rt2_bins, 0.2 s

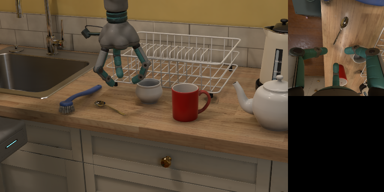R 423 344 1023, 1 3 -100, 43 90 3, 61, tips 0 -40 170, 35 20 170, -35 20 170. Camera 1008 -841 1505, -37 85 -38, 92 39 -3

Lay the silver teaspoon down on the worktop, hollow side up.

1 128 128 128 128 128 128 171 128 128 128 128 128 128 128 128 128
